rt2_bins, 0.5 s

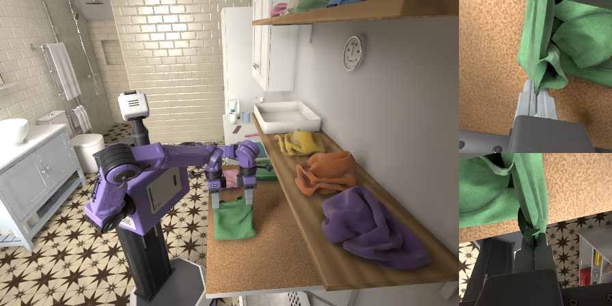R 364 23 1016, 9 -16 -98, 52 -83 18, 6. L 476 99 1017, 9 -16 -98, -52 83 -18, 5. Base. Camera 761 -606 1647, -41 78 -47, 90 44 -3

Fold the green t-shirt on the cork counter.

0 128 104 128 128 127 111 244 133 96 128 129 128 111 248 128 128 146
